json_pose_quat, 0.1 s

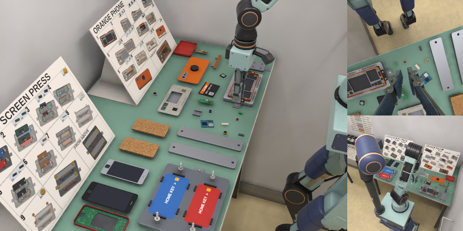R 381 3 104, -1 -1 -100, 8 100 -1, 17. Base. Camera 233 1107 933, 24 -73 -64, -95 -33 2
{"arm": {"position": [0.381, 0.003, 0.104], "rotation": [0.006, -0.041, -0.999, 0.003], "gripper": 0.017}, "base": [0.000, 0.000, 0.000]}

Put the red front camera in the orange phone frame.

{"arm": {"position": [0.381, 0.004, 0.066], "rotation": [0.002, -0.046, -0.999, 0.004]}}
